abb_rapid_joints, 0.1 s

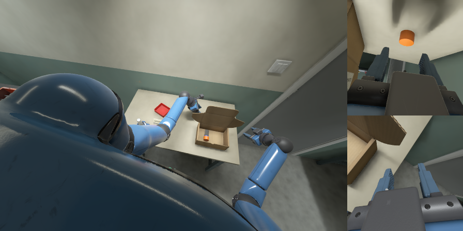R joints 6 15 95 26 -79 -76, 632 -182 160, 52 37 -77, 84 -40 38, 50. L joints 9 24 68 36 -75 113, 658 175 85, 36 -51 -78, 81 58 -1, 62. Torso joints 776. Base. Camera 88 40 849, 45 31 -84, 57 -82 0
T_ROB_R: MoveAbsJ [6.4,14.6,95.4,25.8,-79.3,-75.7], vmax, fine, tool0;
T_ROB_R: g_MoveTo 50.4;
T_ROB_L: MoveAbsJ [8.5,24.4,67.5,35.5,-75.1,113.2], vmax, fine, tool0;
T_ROB_L: g_MoveTo 62.3;
Set_torso [776.1];
Set_base [0.0,0.0,0.0];

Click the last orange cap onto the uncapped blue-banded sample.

T_ROB_R: MoveAbsJ [6.4,14.6,95.3,25.8,-79.2,-75.7], vmax, fine, tool0;
T_ROB_L: MoveAbsJ [7.8,24.3,67.2,35.4,-73.5,114.4], vmax, fine, tool0;
Set_base [-0.1,0.0,0.0];
